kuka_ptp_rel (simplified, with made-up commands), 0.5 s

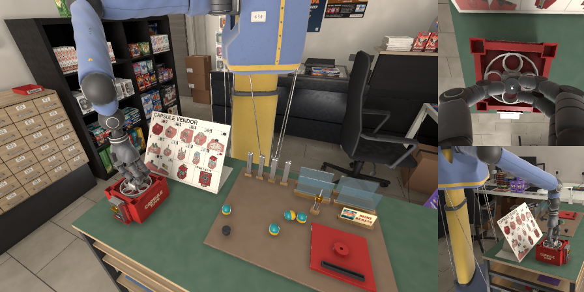R joints 89 64 -120 95 -59 -2 56, 678 -567 124, 0 1 -100, 45 89 1, 21, tips 0 -22 158, 15 22 160, -15 22 159. Torso joints 920. Base. Camera 1244 -208 650, -84 -4 -55, -3 100 -2

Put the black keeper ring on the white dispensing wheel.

GRIP(26.7)
SET_thumb({thumb_x 0.0, thumb_y -15.3, thumb_z 7.0})
SET_index({index_x 0.0, index_y 13.4, index_z 5.1})
SET_middle({middle_x 0.0, middle_y 12.4, middle_z 4.0})
